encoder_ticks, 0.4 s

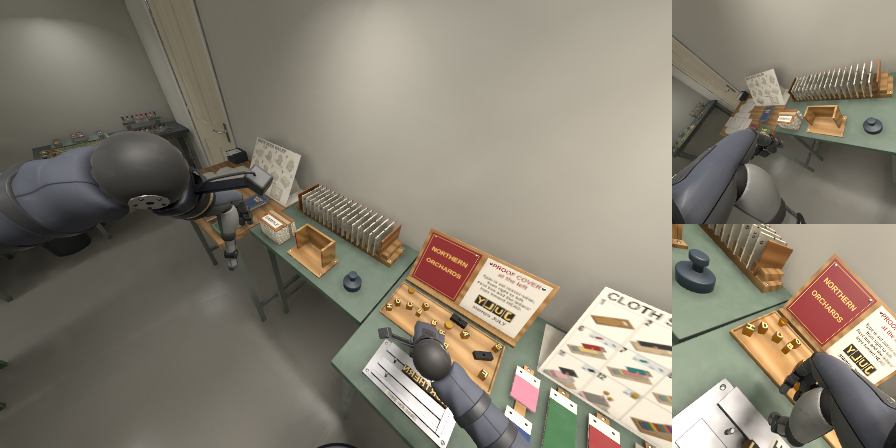R joints -15 25 -20 120 -15 -79 64, 381 -263 919, 0 0 -100, 83 -55 0, 14, tips 15 26 124, 16 67 125, 6 43 74, -10 40 66, -22 39 59. L joints 98 48 -74 129 72 -97 77, 457 144 1320, 0 0 -100, -100 0 0, 96, tips 15 12 123, 21 -106 124, 4 -106 125, -13 -107 122, -28 -104 102. Torso joints 896. Base. Camera 134 -7 1617, 76 -7 -64, -10 -100 0
1877,2336,1826,3412,1873,1153,2772,14,15,26,124,16,67,125,6,43,74,-10,40,66,-22,39,59,3169,2589,1205,3511,2863,942,2927,96,15,12,123,21,-106,124,4,-106,125,-13,-107,122,-28,-104,102,896,0,0,2048

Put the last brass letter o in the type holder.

2024,2548,1827,3236,2262,1431,2469,14,15,26,124,16,67,125,6,43,74,-10,40,66,-21,39,59,3169,2589,1205,3511,2863,942,2927,96,15,12,123,21,-106,124,4,-106,125,-13,-107,122,-28,-104,102,896,0,0,2048
